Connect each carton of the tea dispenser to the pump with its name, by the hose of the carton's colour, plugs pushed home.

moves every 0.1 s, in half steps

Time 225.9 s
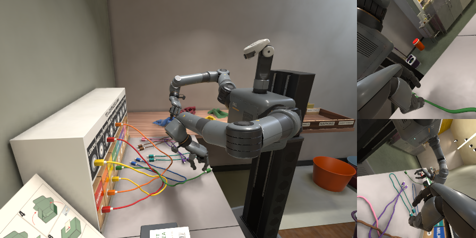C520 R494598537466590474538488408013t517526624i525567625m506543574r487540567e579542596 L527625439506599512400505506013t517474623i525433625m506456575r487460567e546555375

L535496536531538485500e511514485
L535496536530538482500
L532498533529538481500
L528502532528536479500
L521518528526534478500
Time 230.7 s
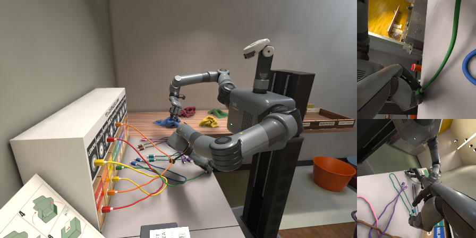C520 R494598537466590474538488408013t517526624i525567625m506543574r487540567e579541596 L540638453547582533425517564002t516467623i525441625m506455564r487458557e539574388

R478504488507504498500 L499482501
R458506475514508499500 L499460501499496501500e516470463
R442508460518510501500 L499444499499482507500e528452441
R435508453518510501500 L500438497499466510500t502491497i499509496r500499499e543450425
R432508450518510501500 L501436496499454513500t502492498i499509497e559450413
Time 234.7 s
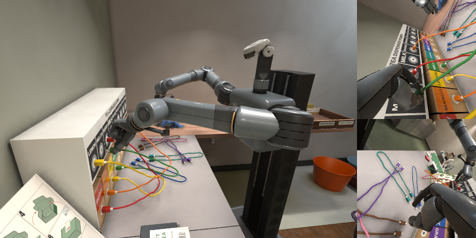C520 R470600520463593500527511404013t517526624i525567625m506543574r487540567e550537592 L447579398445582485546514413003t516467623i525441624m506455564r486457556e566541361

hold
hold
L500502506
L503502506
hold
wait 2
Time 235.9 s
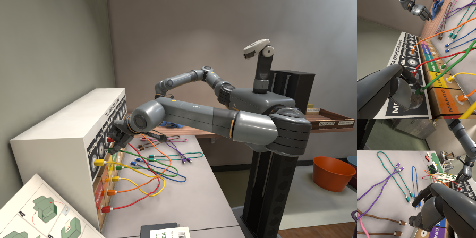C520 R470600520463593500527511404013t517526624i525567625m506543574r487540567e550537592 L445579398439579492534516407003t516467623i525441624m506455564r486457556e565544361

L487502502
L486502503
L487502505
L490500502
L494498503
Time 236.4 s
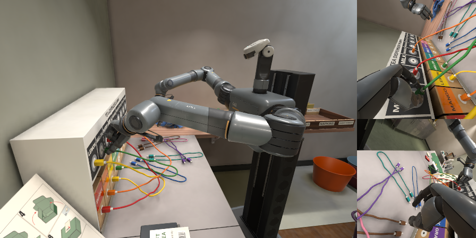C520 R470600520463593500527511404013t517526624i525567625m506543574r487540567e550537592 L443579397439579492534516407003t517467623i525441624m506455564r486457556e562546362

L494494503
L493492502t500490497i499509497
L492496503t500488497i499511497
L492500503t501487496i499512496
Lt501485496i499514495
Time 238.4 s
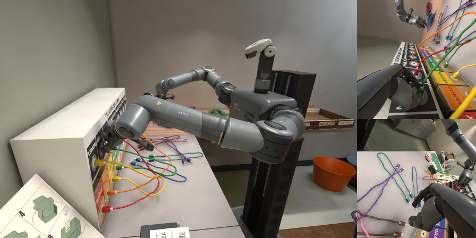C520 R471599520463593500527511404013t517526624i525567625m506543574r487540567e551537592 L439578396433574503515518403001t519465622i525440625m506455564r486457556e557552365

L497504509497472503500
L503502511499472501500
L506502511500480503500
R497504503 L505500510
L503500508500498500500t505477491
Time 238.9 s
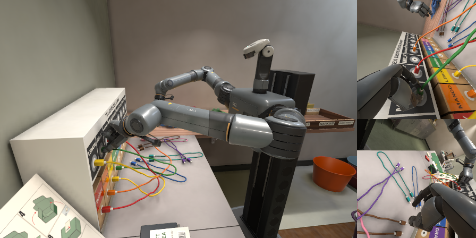C520 R470600520463593501527511404013t517526624i525567625m506543574r487540567e551537592 L440578397432573491531518407001t515466623i525441624m506455563r486457556e563546361

hold
R499502501 L503500506e522500488
Lt507477491e519500488
hold
hold
L503500506
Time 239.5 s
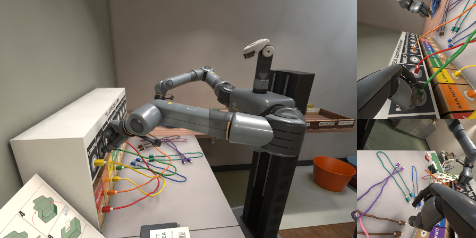C520 R470600520463593501527511404013t517526624i525567625m506543574r487540567e550537592 L440578397432573491531518407001t515466623i525441624m506455563r486457556e563545361

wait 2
Lt508477491i498522490
Lt507480493i498519492
R491514486503512508500 Lt503491497i499508497
R480528462508526518500 Lt499500500i500500499
R470538439508532521500 Lt500501500i500499500
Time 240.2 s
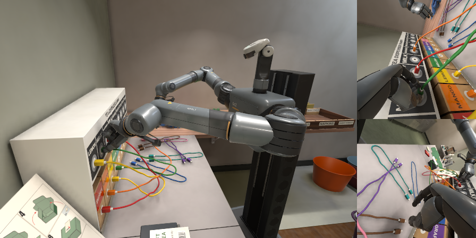C520 R468603516458591507518516403013t517526624i525567625m506543574r487540567e549538592 L440578397432573491531518407002t515466623i525440625m506455563r486457556e563545361

R463542425504534523500 Lt500502500i500499500
R460546419501534523500 L507498507t500502500i500499500
R463548416498532523500 L516494509t500505500i500497500m500500501
R463548414495532523500 L526486510t501505500i500495500m500501505r500501505
R461550409491536524500 L537480510t502504500i500496500m500502507
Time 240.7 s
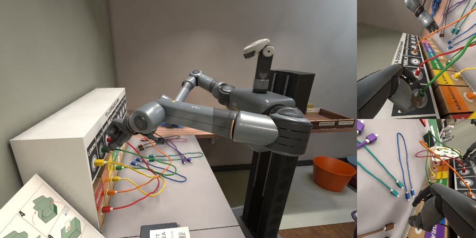C520 R458613497448582522487518403013t517526624i525567625m506543574r487540567e530545584 L443577397432573491531518407008t514470623i525437625m506455564r486457556e566544360

R467550404488542527500 L539468509500504497500m500501507r500501505
R479546396481544529500 L531450505501510493500m500500506r500501505
R495538397476544529500e414592390 L523438502503514491500r500501505
R509532405471544531500e431590386 L511436502500514494500m500500503r500501504
R510530427473536526500 L503452503500510497500
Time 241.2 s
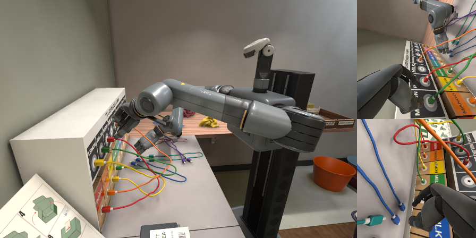C520 R453624469440573533446493416013t517526624i525567625m506543574r487540567e511566564 L451562398434576497524517404011t516473623i525434625m506456574r487459566e569540359

R493540466482522516500 L500478503m500500501
R479538494492510509500
R485526505496504504500
R493510504
R497504503
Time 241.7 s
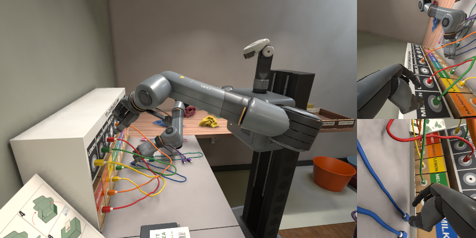C520 R451630465438571534438481424013t517526624i525567625m506543574r487540567e509575557 L452559398435576499522518404011t516473623i525434625m506457575r487460566e568540360

hold
hold
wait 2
L500502500
L499502501
hold
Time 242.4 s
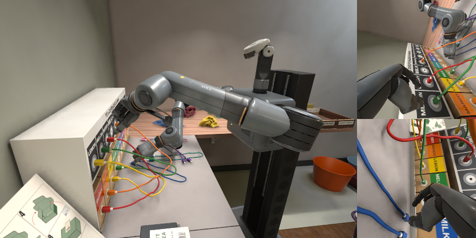C520 R451630465438571533438481424013t517526624i525567625m506543574r487540567e509575557 L452559398435576499522518404011t516473623i525434625m506457575r487460566e568540359

R500502503 L497502506
hold
hold
R486514512
R472524521497500500500
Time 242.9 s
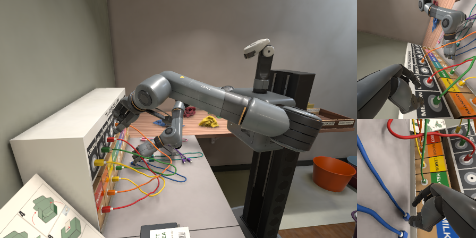C520 R450631465438571533438481424013t517526624i525567625m506543574r487540567e509575558 L451559398435576499522518404011t516473623i525434625m506457575r487460566e568540360

R470528524
R475526518499498501500
R485526510
R492522506e489506474
R496514504
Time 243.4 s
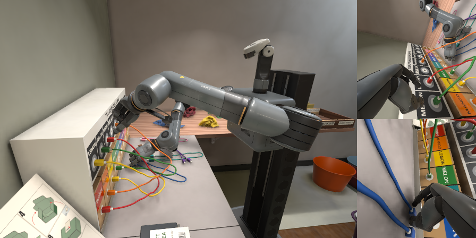C520 R444637469437570532439480423012t516526624i525567625m506543574r487540567e510577559 L451559398435576499522518404011t516473623i525434625m506457575r487460566e568540360

hold
R499508504
Rt501499500
hold
Rt502499500 L497502503
hold
Rt503498500
Rt502502500i500496500
Rt501504500i499494500
Ri499494499
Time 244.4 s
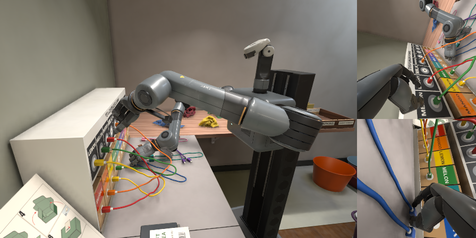C520 R444637469437570532439480423011t516527623i525565625m506543574r487540567e510577558 L451559398435576499522518404011t516473623i525434625m506457575r487460566e568540360

Rt501505500i499493499
Rt501504500
Rt501504500i500495500
Rt501503499i500497499
R499506504499500499500t501509497i499490496m500500498r500500498
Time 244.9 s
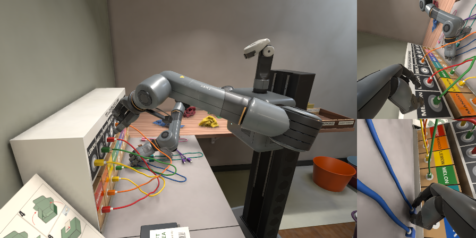C520 R444637469437570532439480423004t516531624i525560625m506543574r487540567e510577558 L451559398435576499522518404011t516473623i525434625m506457575r487460566e568540360

Rt502516495i499484493m500500497r500500497
Rt502517494i498482492m500500497r500500497
Rm500500497r500500497
Rt504516495m500500497r500500497
Rm500500497r500500497
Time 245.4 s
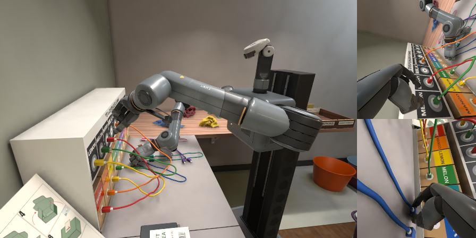C520 R444637469437571532439480424001t514534623i525558624m506544570r487540562e510577559 L451559398435576499522518404011t516473623i525434625m506457575r487460566e568540360

Rm500500497r500500497
hold
Rt506516495m500500497r500501497
hold
hold
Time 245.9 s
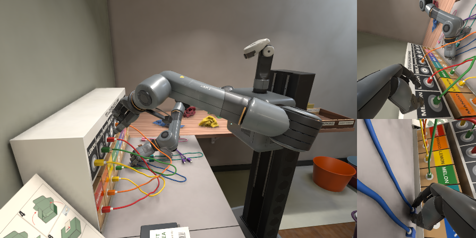C520 R444637469437571532439480424001t515534623i525558624m506544566r487541558e510577559 L451559398435576499522518404011t516473623i525434625m506457575r487460566e568540360

R509486505m500501498r500501499
R520464508
R539444509499498501500t505513496i499485494r500501499
R558440511497498500500t504508498i499490497m500501499r500501499
R577440511496496502500t504507498i499491497e502472513
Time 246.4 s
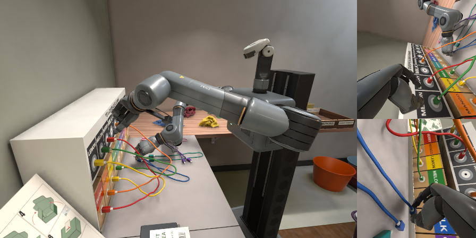C520 R451629470436571531440479423002t515533623i525558624m506545564r486542557e512573564 L451559398435576499522518404011t516473623i525434625m506457575r487460567e568540360

R590442512496496502500t504509498i499489496e502476510
R595444509497494500500t503511497i499487495e500480506
R594440505497494500500t503514496i499486494e494482495
R581430496497492500500t503516495i499484493e485480481
R565420484499490501500t503517494i498483493e479502472
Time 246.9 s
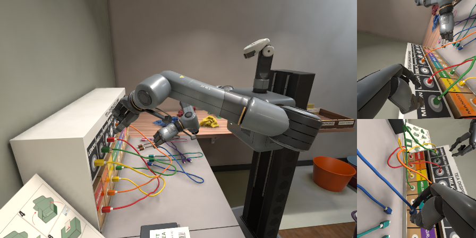C520 R476610471434571524445476420003t516532623i524558624m506545563r486543556e517565572 L451559398435576499522518404011t516473623i525434625m506457575r487460566e568540360

R534412469500488500500e472524463
R504408457499486499500t504515496i499486495e461512448
R478410450499484499500t504512497i499487495 Le517500491
R460416446500484500500t504510498i499489496
R448426441501480501500t503509498i499490497
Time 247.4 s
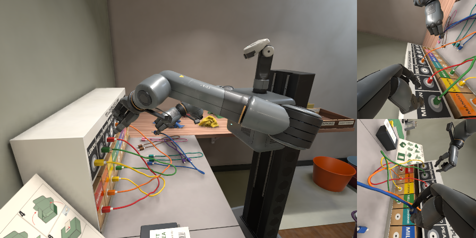C520 R477586458432571515456476413003t516533623i525558625m506545563r486543556e513562568 L451559398435576499522518404011t516473623i525434625m506457575r487460567e568539360

R438438440503474500500t503511497i499489496
R422464443504470498500t504513496i499487495
R408488450504468498500t504515495i499485494
R400502464501476499500t504517495i499484493
R402508477500486500500t504517494i499483492e472494436
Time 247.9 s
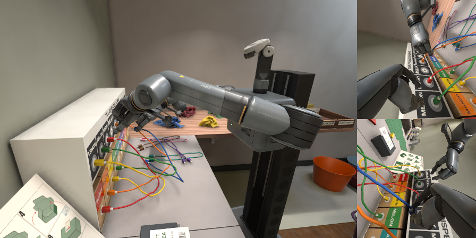C520 R456577443430572502478481404003t516533623i524558625m506545563r486543556e508558559 L451559398435576499522518404011t516473623i525434625m506457575r487460567e568539360

R417510486
R439508492
R465506497499498501500
R483506501t504514495i499486494
Rt503509498i499491497
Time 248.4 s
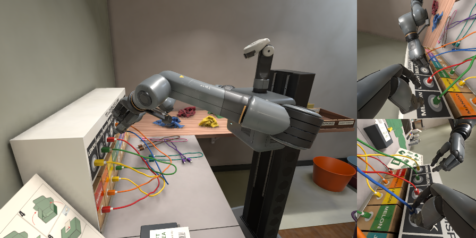C520 R443577440430571499481480404002t516533623i524558624m506545563r486543556e506558554 L451559398435576499522518404011t516473623i525434625m506457575r487460567e568539360

Rt503507499i499493498
Rt503507498
hold
hold
hold
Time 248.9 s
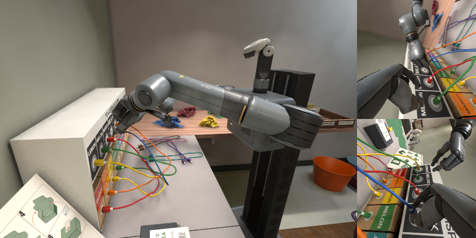C520 R442578440430571499481480404003t517532623i525559625m506545563r486543556e506558554 L451559398435576499522518404011t516473623i525434625m506457575r487460567e568539360

hold
R493502504501494493500
R489500506501486484500
R487498505499482483500t501508498i499491497
R489496503499482486500
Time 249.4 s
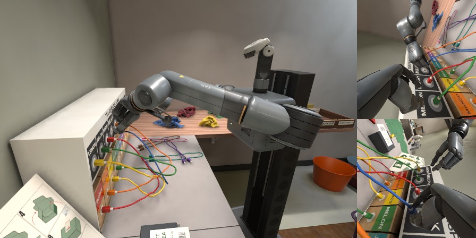C520 R441578440435576495486482403004t517532623i525559625m506545563r486543556e506555554 L451559398435576499522518404011t516473623i525434625m506457575r487460567e568539360

R487498505500488492500t501507498
R486500503t502507498i499492497
R486502501500500497500
R486502501
R487502502
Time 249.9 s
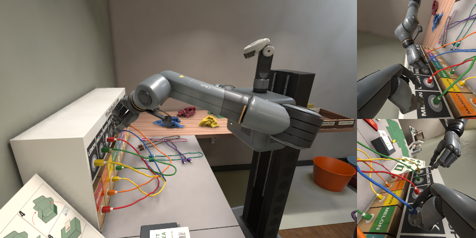C520 R438577440440579491492483402004t516532623i525558625m506545563r486543556e505553553 L451559398435576499522518404011t516473623i525434625m506457575r487460567e568539360

R489502503t502509498i499492497
R490502505t502511497i499490496
Rt502513497i499488496
Rt502515496i499487495
R493504504t502516495i499485494
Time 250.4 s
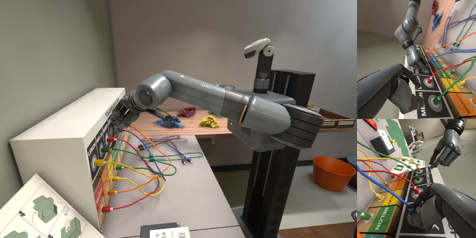C520 R437577439440580491492483402003t517532623i525558625m506545563r486543556e505553552 L452559398435576499522518404011t516473623i525434625m506457575r487460567e568539360

Rt502517494i498483492
hold
R496504504499500501500t503520493i498480491
R494504503499500507500t504523492i498479490
R493502504499498513500t505523491
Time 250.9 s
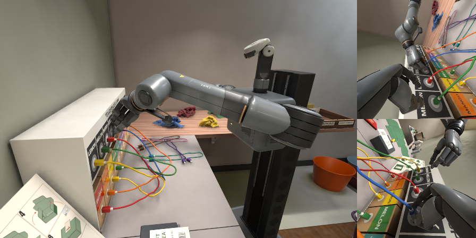C520 R437577439439579491492482402002t515533623i524557624m506545563r486543556e505554552 L451559398435576499522518404011t516473623i525434625m506457575r487460567e568539360

R485504505498492514500i498479490
R476506508498486511500
R471506508499480507500 L496504502
R465506508500480503500
R465506508499484501500 L493508502
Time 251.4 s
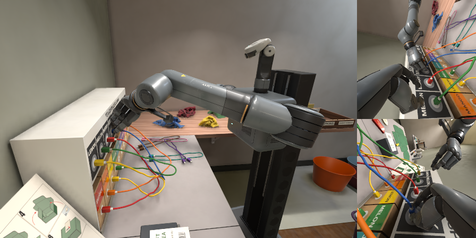C520 R435577439435574481507481402002t518533623i525558624m506545563r486543556e506554554 L452558398435576499522518404011t516473623i525434625m506457575r487460567e568539360

R468504511499490501500e490486469
R468504511
L489508503
R483504506501516501500
R494504503501528501500
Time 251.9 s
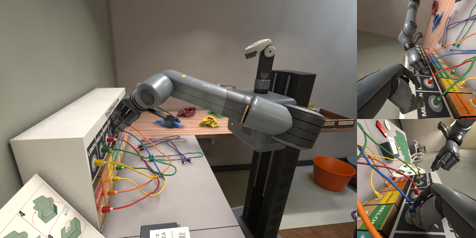C520 R435577439435574481508482402002t519534622i525560625m506545563r486543556e506552554 L452558398435576499522518404011t516473623i525434625m506457575r487460567e568539360

R501504501499528501500
R506502503499520501500
R504500504499510501500
R503500503
hold
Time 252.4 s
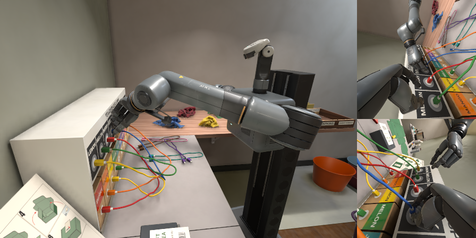C520 R435578439433573490494481402001t515534622i525559625m506545563r486543556e506554554 L451559398435576499522518404011t516473623i525434625m506457575r487460567e568539360

Rt506522492i498477489
hold
hold
R503500503t503511497i499488496 L501500501
Rt500500499i500499500
Rt500499500i500501500
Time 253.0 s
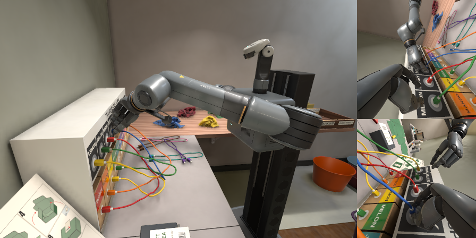C520 R436577439433573490494481402004t515533623i525560625m506545563r486543556e506555554 L451559398435576499522518404011t516473623i525434625m506457575r487460567e568539360

Rt500499500i500501500
Rt500499500i500502500
Rt500498500i500502500
Rt501495500i500505500m500499504r500499504
Rm500500506r500497506
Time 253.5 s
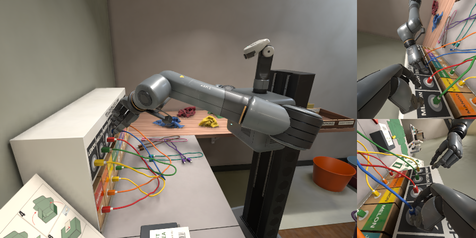C520 R436577439433573490494481402008t515530623i525563625m506545564r486543557e506554554 L451559398435576499522518404011t516473623i525434625m506457575r487460567e568539360

Rt501497501m500500506r500498507
Rt501498501m500500506r500499506
R499502504m500499505r500500504 L499502504
Rm500499504r500500503
R506500505m500499503 L499502504
